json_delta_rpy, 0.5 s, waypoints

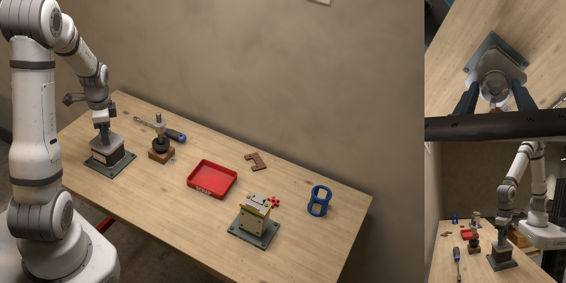R 399 254 114, 0 -1 -100, 57 82 -1, 52. Base. Camera -126 -651 1012, 55 48 -68, 67 -74 2

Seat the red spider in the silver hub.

{"arm": {"position": {"x": 5.5, "y": -11.8, "z": 38.3}, "rotation": {"roll": 0.5, "pitch": 0.0, "yaw": 2.5}}}
